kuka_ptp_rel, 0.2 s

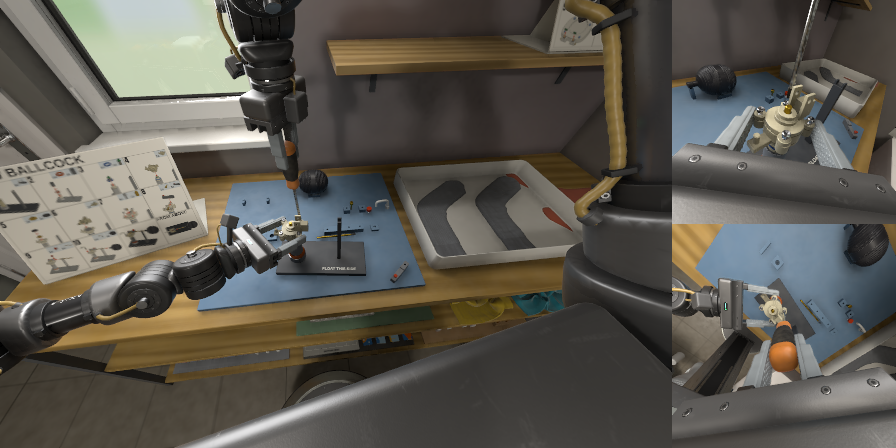R joints 145 -3 -131 91 -44 54 -45, 504 -36 1158, 0 0 -100, 78 -63 0, 28. L joints 60 39 -90 125 2 -26 -117, 488 -10 966, 46 -86 -22, -88 -47 0, 72. Torso joints 705. Base. Head -16 50. Camera 125 -22 1397, 62 -18 -76, -28 -96 0

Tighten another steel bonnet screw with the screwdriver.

R: PTP_REL {A1 -0.51, A2 0.23, A3 0.67, A4 -0.34, A5 -1.24, A6 -0.08, A7 -24.72}
R: GRIP(0.4)
L: PTP_REL {A1 -0.04, A2 -0.03, A3 -0.01, A4 -0.12, A5 0.02, A6 0.08, A7 -0.03}
L: GRIP(61.9)
